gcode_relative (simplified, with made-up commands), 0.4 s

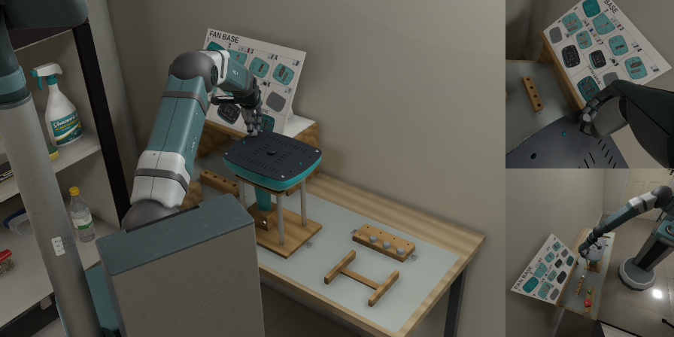R 605 -469 305, 0 0 -100, 74 -67 0, 15, tips 15 30 124, 21 60 125, 4 59 125. Base. Camera -843 193 1194, 77 -34 -54, -45 -89 -7

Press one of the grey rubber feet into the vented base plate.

G91 G1 X0.8 Y-1.0 Z-2.1 A0.6 B0.5 C0.0 S0.0
